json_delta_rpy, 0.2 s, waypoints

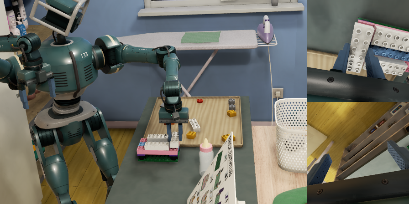R 433 -250 326, 1 0 -100, -35 94 -1, 110. L 592 210 85, 0 1 -100, -65 -76 0, 30. Base. Camera 1961 -648 945, -80 45 -40, 52 85 -7

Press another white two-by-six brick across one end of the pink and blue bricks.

{"right": {"position": {"x": 0.1, "y": -0.1, "z": -0.1}}, "left": {"position": {"x": -1.3, "y": -1.5, "z": -1.0}, "rotation": {"roll": 0.0, "pitch": 0.0, "yaw": 0.1}, "grip": 0.17}}
